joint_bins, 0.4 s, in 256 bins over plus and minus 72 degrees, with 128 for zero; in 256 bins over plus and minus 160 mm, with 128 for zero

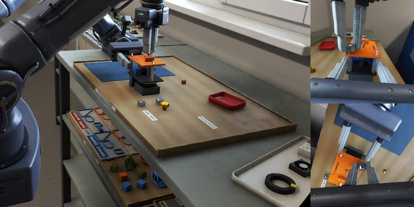R joints -24 65 33 48 -44 89 -69, 538 113 127, 0 0 -100, 86 50 0, 19. L joints 21 51 3 87 56 80 41, 510 116 81, 0 -99 -13, -100 0 0, 65. Torso joints 409. Camera 37 -844 405, 45 80 -39, 88 -46 8

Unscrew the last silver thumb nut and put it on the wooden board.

131 130 138 128 119 131 39 0 128 128 128 128 128 128 128 129 128
